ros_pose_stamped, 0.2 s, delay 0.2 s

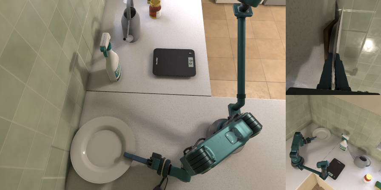R 406 101 36, 96 -25 -15, 15 -4 99, 5. Camera 316 175 793, 5 -42 -91, -100 -6 -3
pose: {position: {x: 0.4059, y: 0.1011, z: 0.0364}, orientation: {x: 0.602, y: 0.462, z: 0.398, w: 0.516}}
gripper: {position: 0.0053}

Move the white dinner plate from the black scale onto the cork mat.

pose: {position: {x: 0.4061, y: 0.1015, z: 0.0329}, orientation: {x: 0.599, y: 0.461, z: 0.399, w: 0.519}}
gripper: {position: 0.0000}
